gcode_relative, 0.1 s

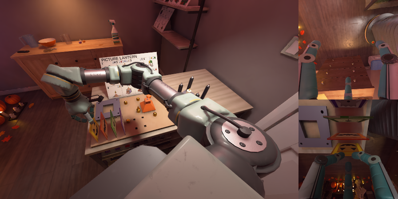R 502 -18 159, 0 0 -100, -60 80 0, 22, tips 0 -19 146, 17 9 146, -16 10 146. L 308 503 236, 0 0 -100, 0 -100 0, 142, tips 0 82 147, 71 -41 147, -71 -41 147. Base. Head -40 46. Camera 87 -49 605, 53 -45 -72, -65 -76 0

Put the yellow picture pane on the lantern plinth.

T1 G91 G1 X-0.2 Y-0.5 Z-10.3 A0.0 B0.0 C0.0 S22.2
